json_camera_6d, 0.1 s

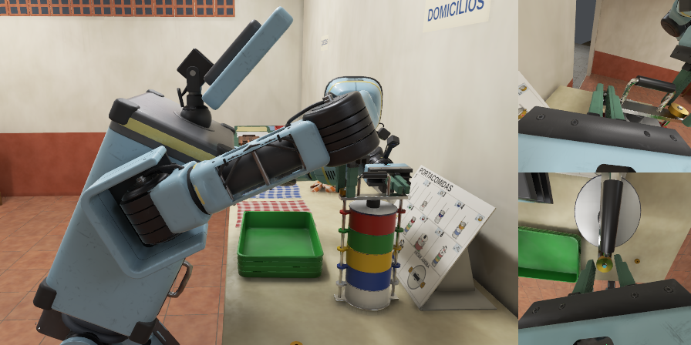R 205 41 972, 0 97 25, 35 24 -91, 35. L 343 38 980, 7 33 -94, -100 2 -7, 7. Base. Camera 580, 0 -97 -25
{"right": {"position": [0.205, 0.041, 0.972], "rotation": [0.936, -0.085, 0.341, 0.352, 0.235, -0.906], "gripper": 0.035}, "left": {"position": [0.343, 0.038, 0.980], "rotation": [0.006, -0.943, -0.334, -0.998, 0.017, -0.066], "gripper": 0.007}, "base": [0.000, 0.000, 0.000]}

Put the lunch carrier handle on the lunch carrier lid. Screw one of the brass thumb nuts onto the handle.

{"right": {"position": [0.205, 0.041, 0.972], "rotation": [0.724, -0.170, 0.668, 0.689, 0.182, -0.701], "gripper": 0.035}, "left": {"position": [0.343, 0.038, 0.980], "rotation": [0.007, -0.943, -0.334, -0.998, 0.017, -0.068], "gripper": 0.004}, "base": [0.000, 0.000, 0.000]}
